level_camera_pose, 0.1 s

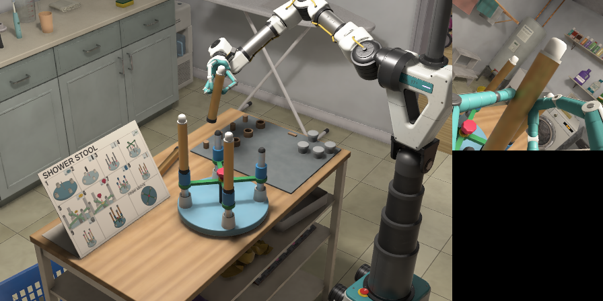R -35 995 1937, -7 6 -100, -98 -18 5, 20, tips 0 -25 198, 3 12 194, -4 12 194. Base. Camera 1383, 0 54 84, 100 0 0
R491749734493506400402482505020t500500500i500500500m500500500 B500500500

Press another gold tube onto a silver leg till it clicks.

R492749732492500400400498508046t500544481i467471477m534472477
